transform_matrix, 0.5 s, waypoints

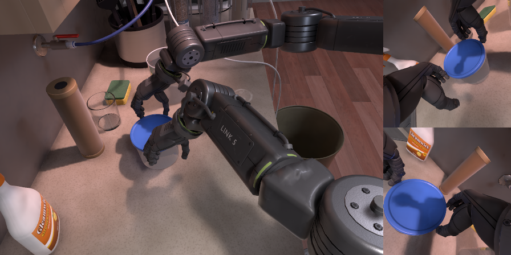R 685 -253 1013, 0 0 -100, 99 12 0, 48, tips 11 10 105, 16 71 105, 3 70 105, -10 71 102, -23 73 92. L 628 -123 1007, 0 0 -100, -99 10 1, 50, tips 13 -8 104, 18 -71 105, 3 -70 105, -10 -71 102, -23 -73 92. Camera 522 270 1506, 9 -69 -72, -100 -6 -7
right matrix: -0.117 0.993 0.000 0.685 0.993 0.117 -0.002 -0.253 -0.001 0.000 -1.000 1.013; gripper: 0.048; thumb: 0.011 0.010 0.105; index: 0.016 0.071 0.105; middle: 0.003 0.070 0.105; ring: -0.010 0.071 0.102; little: -0.023 0.073 0.092
left matrix: -0.100 -0.995 -0.005 0.628 -0.995 0.100 0.001 -0.123 -0.001 0.005 -1.000 1.007; gripper: 0.050; thumb: 0.013 -0.008 0.104; index: 0.018 -0.071 0.105; middle: 0.003 -0.070 0.105; ring: -0.010 -0.071 0.102; little: -0.023 -0.073 0.092

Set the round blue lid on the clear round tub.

right matrix: -0.123 0.992 -0.001 0.686 0.992 0.123 0.000 -0.257 0.000 -0.001 -1.000 1.009; gripper: 0.049; thumb: 0.013 0.009 0.105; index: 0.017 0.069 0.105; ring: -0.010 0.072 0.102
left matrix: -0.107 -0.994 -0.004 0.630 -0.994 0.107 -0.001 -0.132 0.001 0.003 -1.000 1.001; gripper: 0.052; index: 0.019 -0.074 0.105; middle: 0.003 -0.071 0.106; little: -0.023 -0.072 0.092
